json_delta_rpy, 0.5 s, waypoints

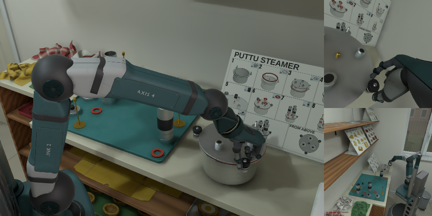R 564 -150 131, 0 0 -100, 95 -31 0, 12, tips 1 27 125, 30 64 125, 7 44 67. Base. Camera 60 -690 781, 35 75 -56, 90 -43 -2

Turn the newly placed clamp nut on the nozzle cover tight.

{"arm": {"position": {"x": -0.1, "y": -0.1, "z": -0.3}, "grip": 0.00, "thumb": {"thumb_x": 14.2, "thumb_y": 15.9, "thumb_z": -1.3}, "index": {"index_x": -6.9, "index_y": -17.7, "index_z": -4.5}, "middle": {"middle_x": 0.0, "middle_y": 0.0, "middle_z": 1.1}}}
